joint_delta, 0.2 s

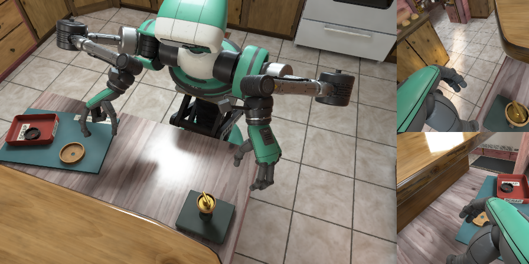R joints 138 46 -91 122 -113 101 -29, 557 -126 163, 60 32 -74, 41 -91 -6, 67, tips 15 6 124, 24 88 125, 6 87 125, -10 40 66, -21 39 60. L joints -17 115 71 106 82 -99 95, 546 328 223, 27 -20 -94, -56 -83 1, 60, tips 15 -9 125, 23 -84 125, 6 -84 125, -10 -40 66, -22 -39 59. Torso joints 113. Base. Camera 927 373 887, -54 -25 -80, -41 91 -1

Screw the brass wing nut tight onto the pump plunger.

done
